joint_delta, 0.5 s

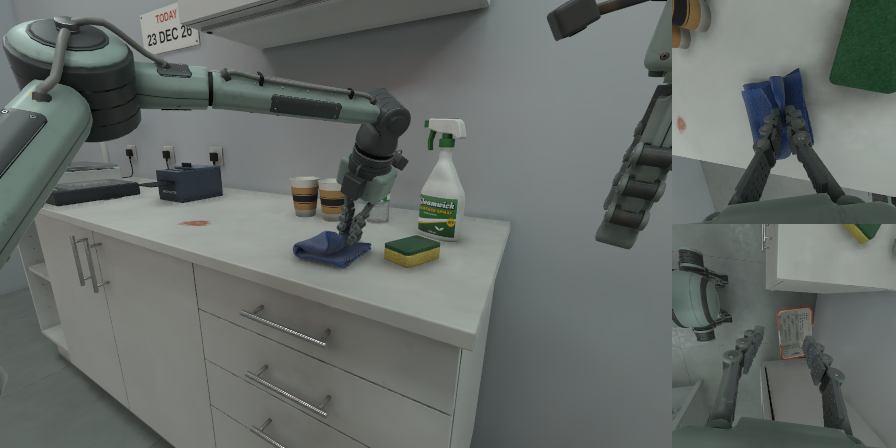R joints 138 24 -99 88 -57 91 -17, 509 -23 172, 23 10 -97, 96 -17 21, 60. L joints -45 144 50 83 96 -84 32, 662 335 51, 30 40 -87, 1 -91 -42, 7. Torso joints 223. Camera 148 49 232, 82 50 -27, 52 -85 0

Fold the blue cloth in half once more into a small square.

L498502500502500502504523
